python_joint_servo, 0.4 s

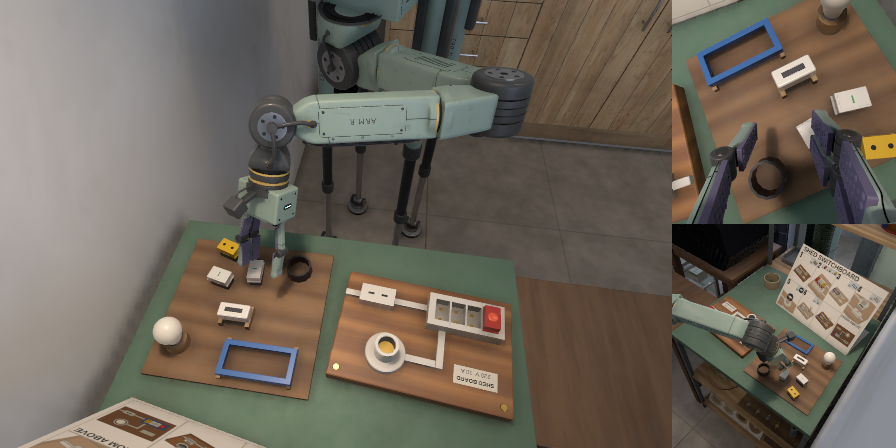R joints -76 101 78 129 99 80 -51, 692 76 877, 45 8 -89, -7 -99 -12, 52. Torso joints 580. Base. Camera 947 375 1476, -52 -30 -80, -49 87 -1
arm.servo_j([-1.321, 1.764, 1.368, 2.257, 1.728, 1.400, -0.890])
arm.gripper.move(0.052)
torso.move(0.580)
base.move(0.000, 0.000, 0.000)

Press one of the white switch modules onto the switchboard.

arm.servo_j([-1.043, 1.754, 1.409, 2.040, 1.592, 1.469, -1.162])
